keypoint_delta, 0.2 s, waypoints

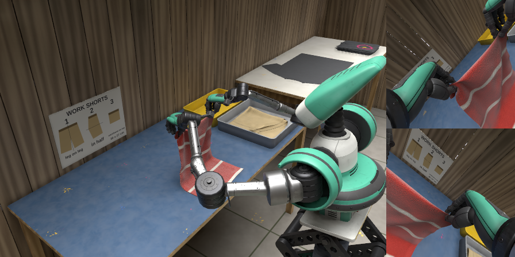R 59 771 1489, -29 94 18, -79 -34 51, 1, tips 14 36 125, 22 51 126, 2 52 127, -13 47 122, -28 49 110. L -85 767 1318, -16 94 32, 40 35 -84, 0, tips 17 -37 124, 22 -52 126, 2 -50 126, -12 -47 122, -28 -49 109. Base. Camera 1035, -1 50 87, 100 3 0

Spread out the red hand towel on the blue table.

R509500493497499501504502496t506542477i496475487m503486492r500500500l500500500 L509500492501501500501501500t504461478i495527486m504512493r500500500l500500500 B511500500
